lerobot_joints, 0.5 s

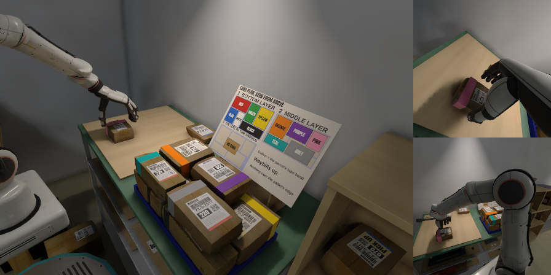R joints -31 6 119 -55 40 63, 568 219 101, -1 -1 -100, 98 -18 -1, 114, tips 22 -1 177, 30 134 178, 6 134 178, -17 135 173, -39 135 152. Torso joints 476. Base. Camera 67 -735 625, 68 53 -51, 65 -76 8
{"j1.pos": -30.7, "j2.pos": 6.0, "j3.pos": 118.6, "j4.pos": -54.7, "j5.pos": 40.2, "j6.pos": 63.3, "grip.pos": 84, "thumb_x.pos": 21.5, "thumb_y.pos": -1.4, "thumb_z.pos": 176.9, "index_x.pos": 29.7, "index_y.pos": 134.1, "index_z.pos": 178.0, "middle_x.pos": 6.1, "middle_y.pos": 134.0, "middle_z.pos": 177.9, "ring_x.pos": -17.3, "ring_y.pos": 135.5, "ring_z.pos": 172.9, "little_x.pos": -38.8, "little_y.pos": 135.4, "little_z.pos": 151.7, "t1.pos": 476.4, "forward.pos": 0.0, "left.pos": 0.0, "turn_left.pos": 0.0}

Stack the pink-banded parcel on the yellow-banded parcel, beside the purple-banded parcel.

{"j1.pos": -30.8, "j2.pos": 9.8, "j3.pos": 120.6, "j4.pos": -60.2, "j5.pos": 35.6, "j6.pos": 72.5, "grip.pos": 84, "thumb_x.pos": 21.5, "thumb_y.pos": -1.4, "thumb_z.pos": 176.9, "index_x.pos": 29.8, "index_y.pos": 133.4, "index_z.pos": 178.4, "middle_x.pos": 6.0, "middle_y.pos": 134.3, "middle_z.pos": 177.9, "ring_x.pos": -17.3, "ring_y.pos": 135.3, "ring_z.pos": 172.9, "little_x.pos": -39.4, "little_y.pos": 136.8, "little_z.pos": 151.0, "t1.pos": 476.4, "forward.pos": -0.2, "left.pos": -0.2, "turn_left.pos": 0.0}
